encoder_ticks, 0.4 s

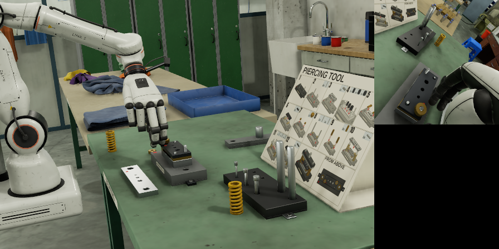R joints 3 -15 130 -63 81 80, 417 -150 92, 1 0 -100, 1 -100 0, 36, tips 22 37 177, 33 94 177, 9 95 178, -14 57 94, -30 55 85. Torso joints 397. Base. Camera 129 -1501 469, 27 93 -24, 95 -30 -9
2084,1876,3526,1331,2964,2959,36,22,37,177,33,94,177,9,95,178,-14,57,94,-30,55,85,397,0,0,2048

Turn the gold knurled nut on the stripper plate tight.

2111,1944,3464,1332,2943,2952,37,22,38,177,34,95,177,9,96,178,-14,57,93,-30,55,84,397,0,0,2048
